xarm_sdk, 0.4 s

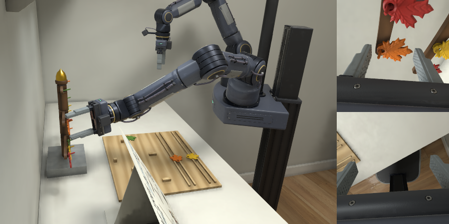R 446 3 286, 0 0 -100, 0 -100 0, 110. L 633 621 197, 70 70 -12, -12 -5 -99, 63. Base. Camera 252 1440 591, 9 -93 -36, -99 -12 6
right.set_servo_cartesian([446.0, 3.4, 286.3, 179.9, 0.1, -0.1])
right.set_gripper_position(850)
left.set_servo_cartesian([633.1, 620.8, 197.0, -97.1, 2.8, -45.5])
left.set_gripper_position(485)
base.move(0.0, 0.0, 0.0)

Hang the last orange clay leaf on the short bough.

right.set_servo_cartesian([446.0, 3.4, 286.3, 179.9, 0.0, -0.1])
left.set_servo_cartesian([596.3, 588.8, 196.8, -99.9, 0.9, -43.4])
